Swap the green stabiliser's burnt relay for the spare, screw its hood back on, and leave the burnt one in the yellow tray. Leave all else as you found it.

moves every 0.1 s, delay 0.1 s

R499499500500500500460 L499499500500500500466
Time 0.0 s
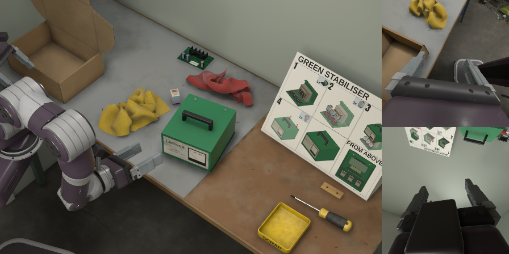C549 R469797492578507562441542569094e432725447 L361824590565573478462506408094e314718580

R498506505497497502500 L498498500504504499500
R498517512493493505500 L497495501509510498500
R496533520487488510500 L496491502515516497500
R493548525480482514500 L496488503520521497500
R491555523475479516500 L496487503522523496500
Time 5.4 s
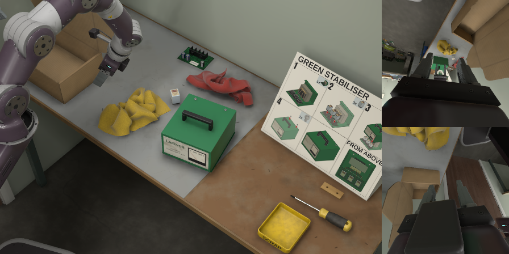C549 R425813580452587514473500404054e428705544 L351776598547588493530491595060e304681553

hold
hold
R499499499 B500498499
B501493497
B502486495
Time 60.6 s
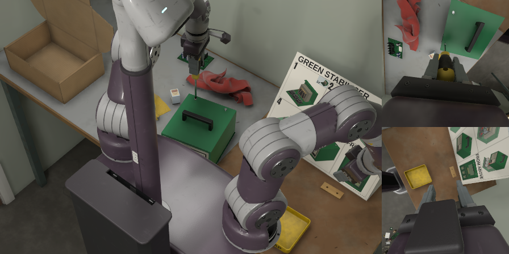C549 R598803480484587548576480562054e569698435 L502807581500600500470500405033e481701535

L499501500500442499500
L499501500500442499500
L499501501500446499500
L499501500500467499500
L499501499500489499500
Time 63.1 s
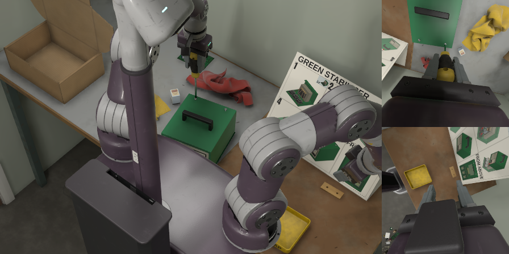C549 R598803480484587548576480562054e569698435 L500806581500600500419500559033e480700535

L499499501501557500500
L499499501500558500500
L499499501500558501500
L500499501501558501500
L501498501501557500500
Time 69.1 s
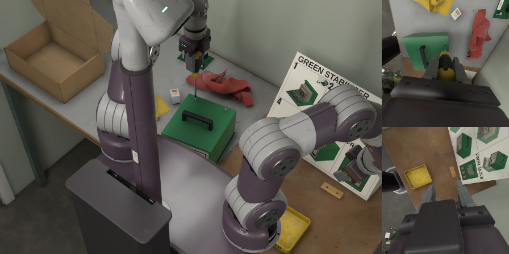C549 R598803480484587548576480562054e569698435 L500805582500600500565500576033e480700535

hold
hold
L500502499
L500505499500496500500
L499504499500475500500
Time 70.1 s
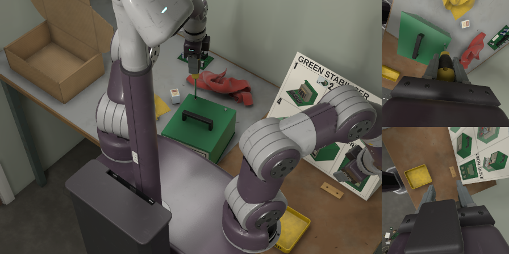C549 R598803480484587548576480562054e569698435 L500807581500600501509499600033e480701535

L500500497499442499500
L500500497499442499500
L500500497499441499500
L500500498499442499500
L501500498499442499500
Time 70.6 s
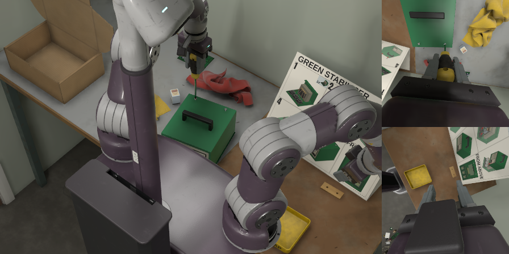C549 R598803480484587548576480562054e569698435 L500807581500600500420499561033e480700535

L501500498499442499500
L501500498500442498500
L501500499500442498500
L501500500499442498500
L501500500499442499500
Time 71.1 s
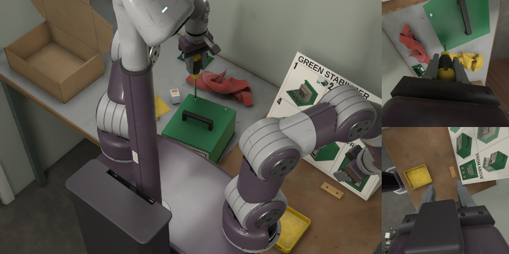C549 R598803480484587548576480562054e569698435 L501807580500600501416500445033e481700535

L501500500500442499500
L500500500500442499500
L499500500500442498500
L499500500500442498500
L499500501500441499500
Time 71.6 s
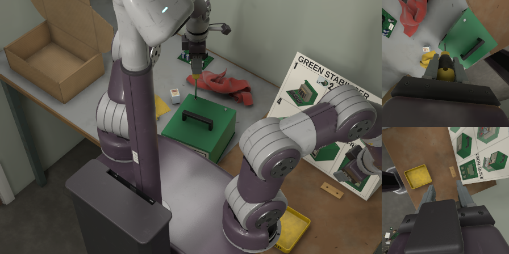C549 R598803480484587548576480562054e569698435 L502807581499600500501500400033e481701535

L499500501499446499500
L499497500500469499500
L500494499500496500500
L500493498500525500500
L500496498500547500500
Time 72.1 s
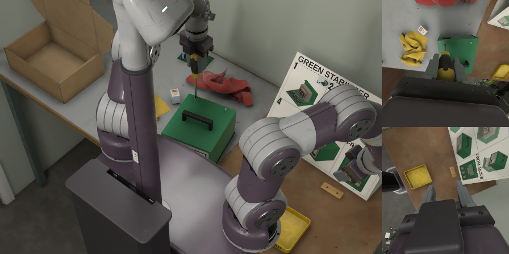C549 R598803480484587548576480562054e569698435 L501806582500600500574500433033e481700535

L500498498501556501500
L499499498501557501500
L499499497500558501500
L498499497500558501500
L498499498500558500500
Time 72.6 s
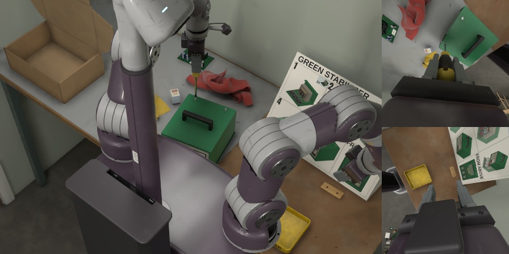C549 R598803480484587548576480562054e569698435 L502805581500600501492501400033e481699534

L498499498500558500500
L498499499500557501500
L498499499500557501500
L498499499500558501500
L497499499500559501500
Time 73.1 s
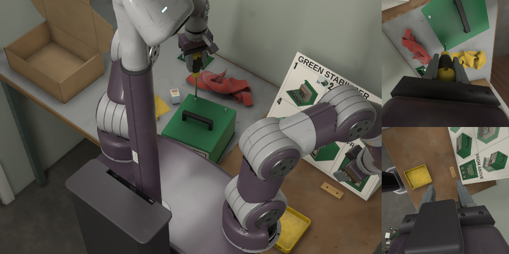C549 R598803480484587548576480562054e569698435 L501805580500600500404500473033e480699534

L497499500500558501500
L498499501501558500500
L498499501501558500500
L498499500500557501500
L499498501500557501500
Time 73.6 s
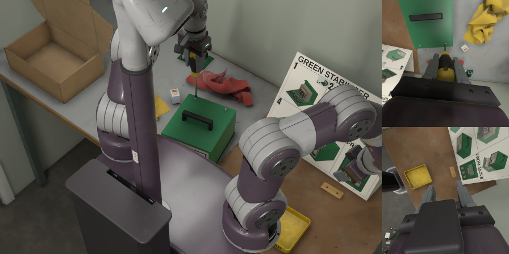C549 R598803480484587548576480562054e569698435 L500805581501600500426500567033e480699535

L500499501501557501500
L500499501501558500500
L500499501500558500500
L500499501501558501500
L500499500501554501500
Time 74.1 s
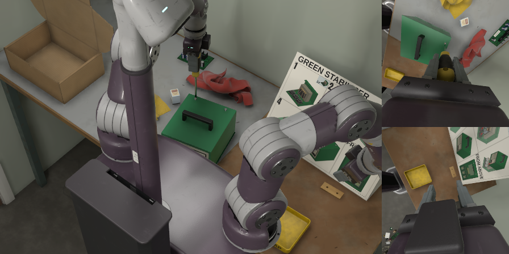C549 R598803480484587548576480562054e569698435 L500805582500600499527501596033e480700535

L500498500500533500500
hold
hold
L499499499501500500500
hold
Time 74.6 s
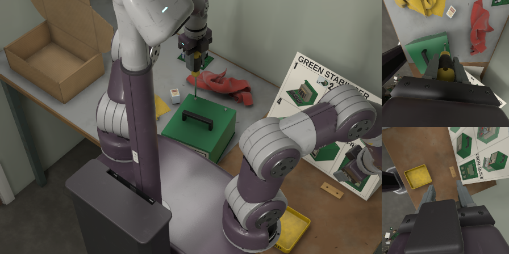C549 R598803480484587548576480562054e569698435 L500805582500600499578500562033e480700535

L500499499500500500500
hold
hold
L499502498
L499505497500496500500
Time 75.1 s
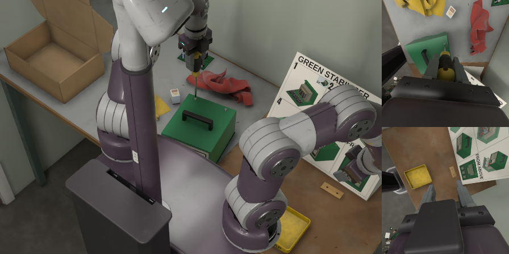C549 R598803480484587548576480562054e569698435 L501805582500600500578500562033e480700535

L499504497500475500500
L498501498500453499500
L498500497499444499500
L498500497499442499500
L499500497499442499500
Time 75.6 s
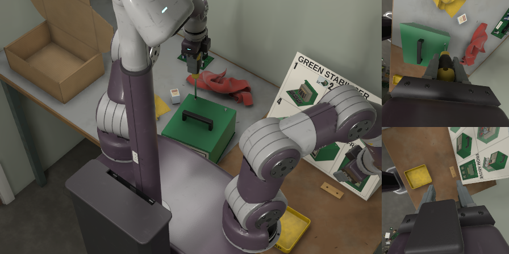C549 R598803480484587548576480562054e569698435 L500807582500600500530500595033e480701535

L499500497499442499500
L500500497499442499500
L500500497499442499500
L500500497499441499500
L500500497499442498500
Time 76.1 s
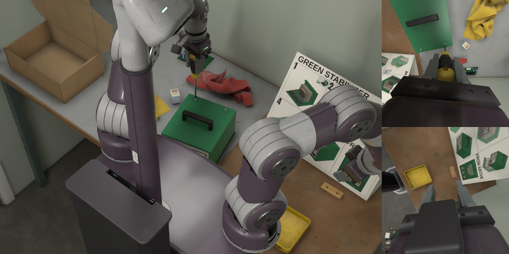C549 R598803480484587548576480562054e569698435 L500807581499600501428499569033e480700535

L501500498499442498500
L501500498499442498500
L501500499499442498500
L501500499499443498500
L502500500499442499500
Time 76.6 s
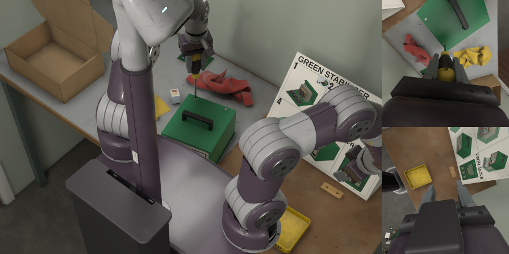C549 R598803480484587548576480562054e569698435 L501807580500600501406500465033e481700535

L501500500499442499500
L500500500500441498500
L500500500500441498500
L500500501500442498500
L500500501500442498500
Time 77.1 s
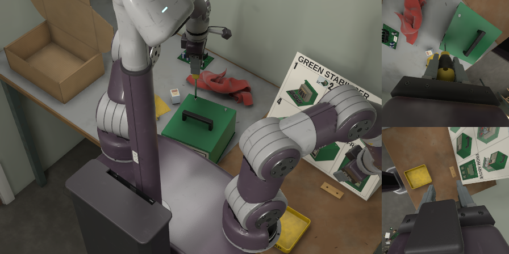C549 R598803480484587548576480562054e569698435 L502806581499600501479500402033e481700535

L499500501500442499500
L499499501500446499500
L499496500500468499500
L499493499500495499500
L500493498500525500500
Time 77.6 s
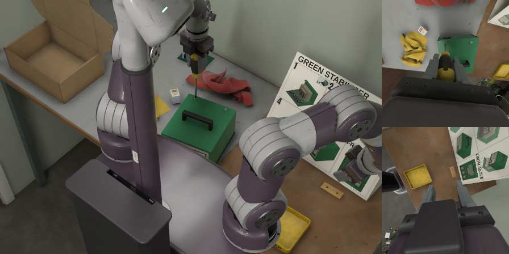C549 R598803480484587548576480562054e569698435 L502806582499600500573501432033e481700535

L500497498500548501500
L500499498500557501500
L500499498500558500500
L499499497500558500500
L498499497500557500500
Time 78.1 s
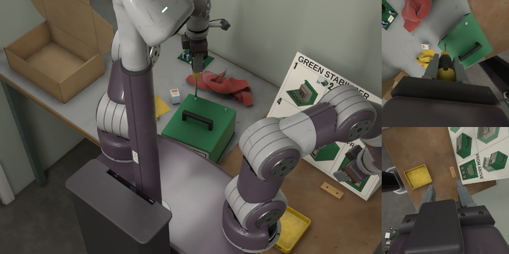C549 R598803480484587548576480562054e569698435 L502805581500600500502500400033e481699534

L498499497500558501500
L498499498500557501500
L498499499500558500500
L498499499500558500500
L497499499501557501500
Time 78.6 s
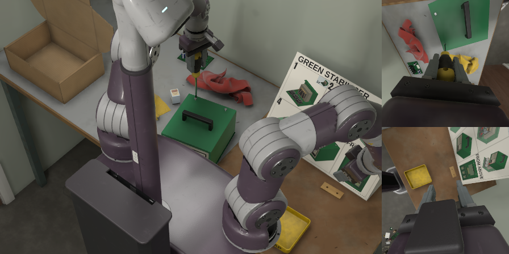C549 R598803480484587548576480562054e569698435 L501805580500600500411500454033e480699534

L497499499501557501500
L498498500500558501500
L498498501500558501500
L498499501500558500500
L499499500501558500500
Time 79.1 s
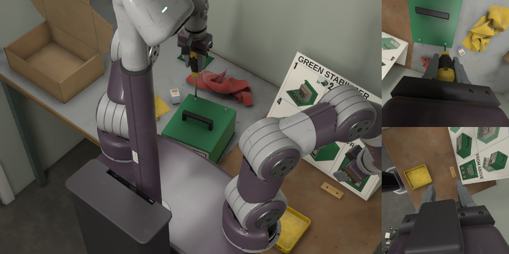C549 R598803480484587548576480562054e569698435 L500805581500600500419500558033e480699534

L499499500501558501500
L499499501501558501500
L500499501500557501500
L500499501500558501500
L500499501501558500500
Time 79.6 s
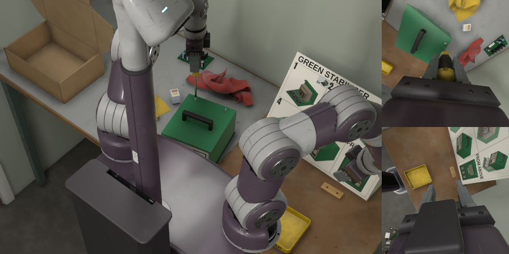C549 R598803480484587548576480562054e569698435 L500805581500600500516501599033e480700535

L501499500501554500500
L500499499500533500500
L500499499500511500500
hold
hold
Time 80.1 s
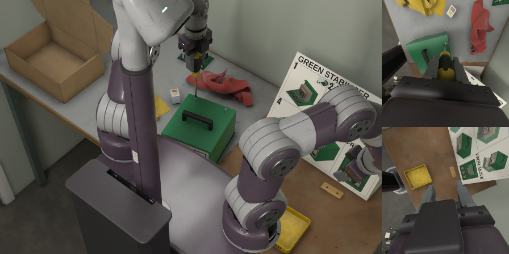C549 R598803480484587548576480562054e569698435 L501805582500600500578500562033e480700535

L499502500
L498505500500496500500
L498503499500475500500
L498500498500453499500
L498500497500444499500
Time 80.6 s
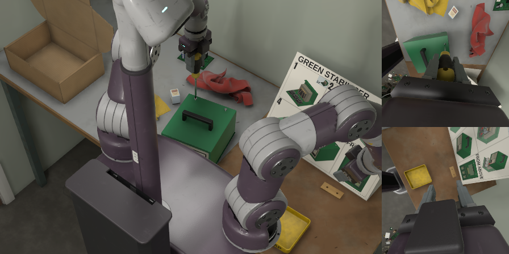C549 R598803480484587548576480562054e569698435 L501806582500600500573500568033e480701536

L499500497500443499500
L499500497499442499500
L499499498499442499500
L500499498499441499500
L500499497499442499500
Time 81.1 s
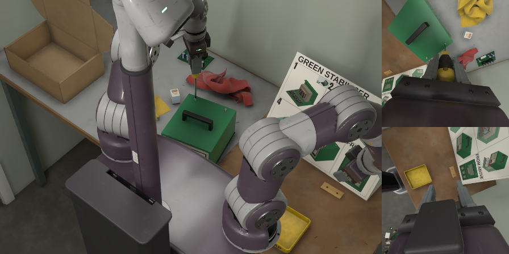C549 R598803480484587548576480562054e569698435 L500806581500600500465500594033e480700535

L500499497499442499500
L500499497499442499500
L501499498499442499500
L501499498499442499500
L501499498500442499500
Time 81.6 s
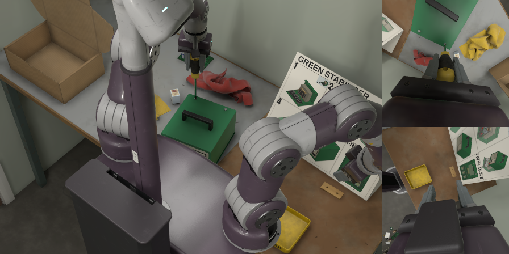C549 R598803480484587548576480562054e569698435 L501806581500600500400499509033e480700535

L501499498500442498500
L501499499499441498500
L501499500499442498500
L501499500499442499500
L501499500500442499500
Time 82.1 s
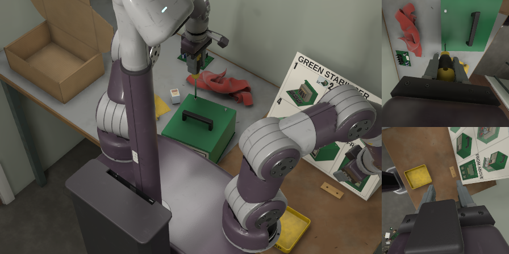C549 R598803480484587548576480562054e569698435 L501806581500600500448500415033e481700535

L500499500500441499500
L499499500500441498500
L499499500500442498500
L499499500500446499500
L500499500499466500500
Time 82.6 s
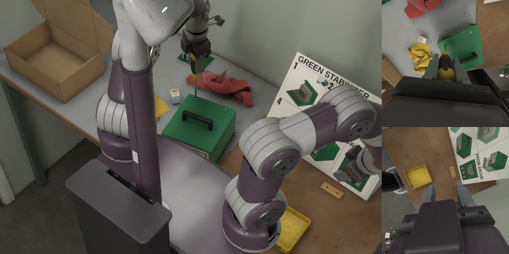C549 R598803480484587548576480562054e569698435 L501806581500600501554500416033e481700535

hold
L500499498500499500500
L499499498
hold
hold
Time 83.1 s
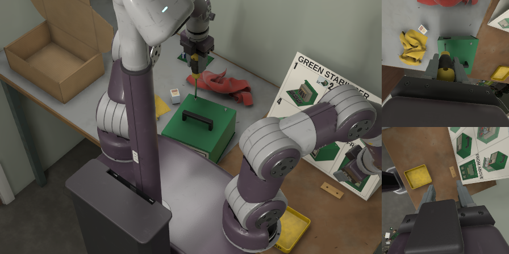C549 R598803480484587548576480562054e569698435 L502806581499600501576501435033e481701535

L500496499499502500500
L500493499500507500500
L500494498500526500500
L499496497500547500500
L499498498500556500500
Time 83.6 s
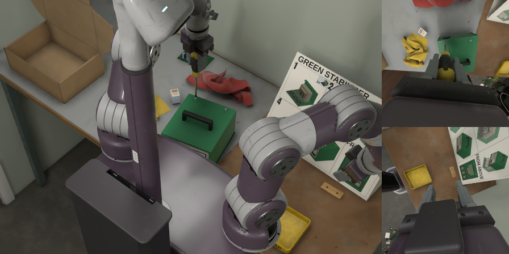C549 R598803480484587548576480562054e569698435 L502805581499600500563500422033e481700535

L499499498500558500500
L499500498500557501500
L498499498500558501500
L498499498500558500500
L498499498500558500500
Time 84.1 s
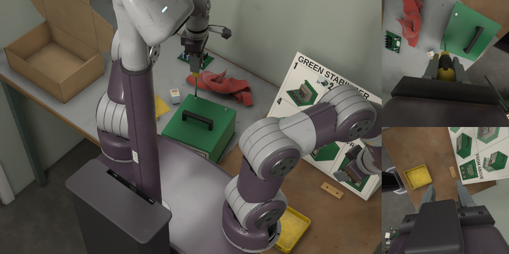C549 R598803480484587548576480562054e569698435 L502805581500600500470500405033e481699534

L498499498500558501500
L498499499501557501500
L498499500500558500500
L497498500500558500500
L498498500501558501500
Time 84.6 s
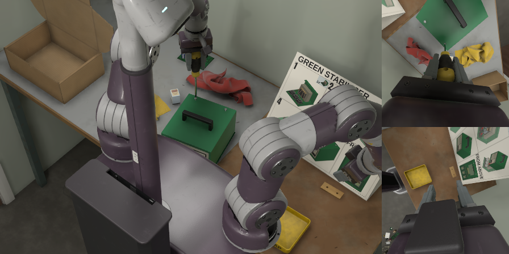C549 R598803480484587548576480562054e569698435 L501805580500600500400500495033e480699534

L498499500501558501500
L498499501500557501500
L499499501500558501500
L499499501501558501500
L499499501501557500500
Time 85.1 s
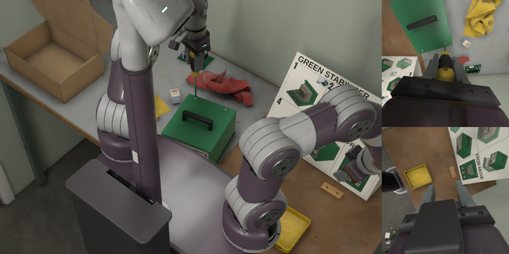C549 R598803480484587548576480562054e569698435 L500804581500600500442500582033e480699535

L499499500500558500500
L500499500500558501500
L501499501501558501500
L501499501501554500500
L500498500501533500500
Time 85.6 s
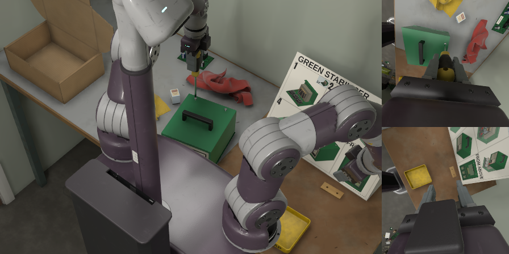C549 R598803480484587548576480562054e569698435 L500805582500600499548501588033e480700535

L499498499500511500500
hold
hold
L500502500
L500505499500496500500
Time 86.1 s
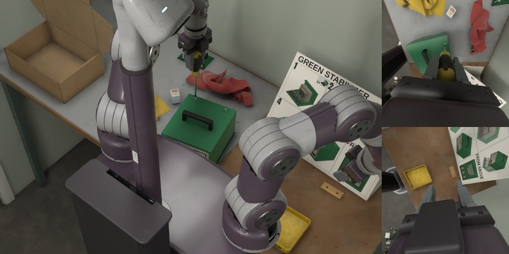C549 R598803480484587548576480562054e569698435 L500804582500600500579500562033e480700535

L499504498500475500500
L498501497500453499500
L498499497500443499500
L499499497500442499500
L499499497499442499500
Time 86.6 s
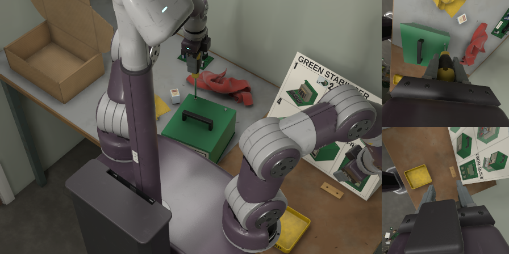C549 R598803480484587548576480562054e569698435 L500806582500600500530500595033e480700535

L499499497499442499500
L500499497499442499500
L500499497499442499500
L500499497499442499500
L501499497499442499500
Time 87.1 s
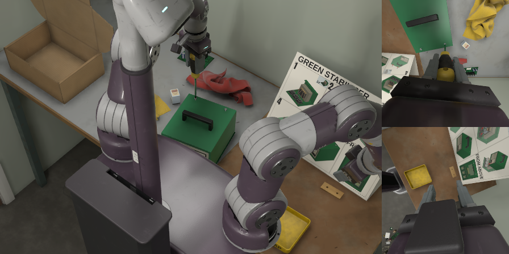C549 R598803480484587548576480562054e569698435 L500806581500600500428499569033e480700535

L501499498499442499500
L501499498499442499500
L501499498500441498500
L501499499500442499500
L501499500499442499500
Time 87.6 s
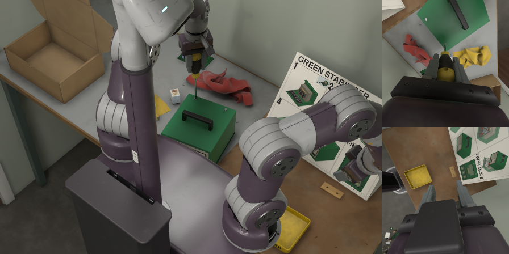C549 R598803480484587548576480562054e569698435 L501806580500600500403500476033e481700534

L501499500500442499500
L501499500500442499500
L500499500500442499500
L500499500500441499500
L499499500500442499500
